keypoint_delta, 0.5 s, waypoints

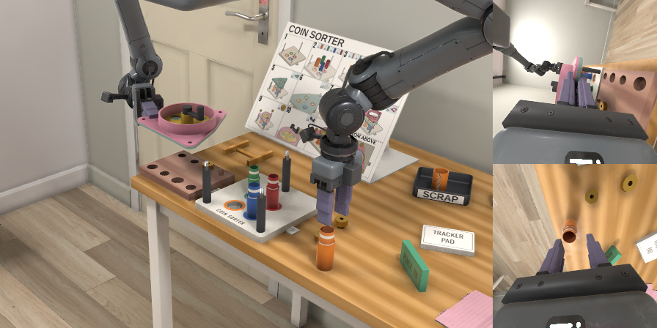R 177 665 1141, 0 100 0, 70 0 72, 43. L -212 643 1541, 37 2 -93, -1 100 1, 9. Base. Camera 770, 1 44 90, 100 -2 0

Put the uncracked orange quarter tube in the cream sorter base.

R492514492500500501501500500 L500500500500488500500506500 B500500500
